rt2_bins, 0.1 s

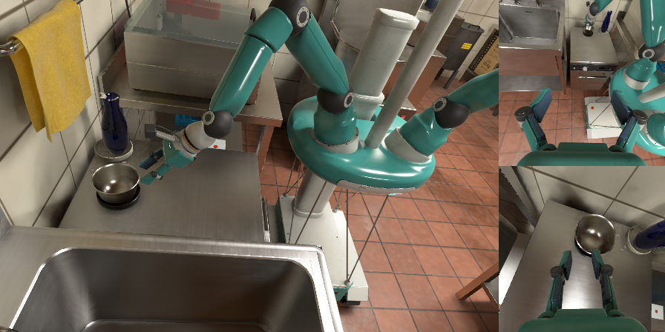R 321 -711 143, 2 -68 -73, -94 -26 21, 35. L 452 80 424, -11 -84 -54, -99 8 8, 96. Camera 898 -574 710, -74 15 -66, 4 98 17

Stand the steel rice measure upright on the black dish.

0 126 132 132 128 128 128 162 128 128 128 128 128 128 0
